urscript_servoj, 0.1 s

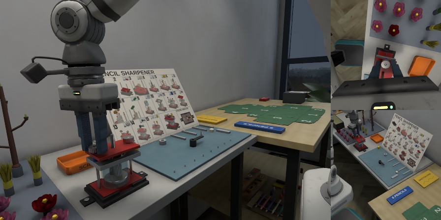R joints -28 23 102 0 55 111, 515 244 110, 0 0 -100, 99 13 0, 31. Torso joints 390. Camera 184 458 245, 57 -80 -19, -82 -58 -5
servoj([-0.4946, 0.4005, 1.7769, -0.0035, 0.9655, 1.9365])
rq_move(184)
set_torso([0.390])

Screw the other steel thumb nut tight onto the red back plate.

servoj([-0.4947, 0.4004, 1.7777, -0.0040, 0.9635, 1.4798])
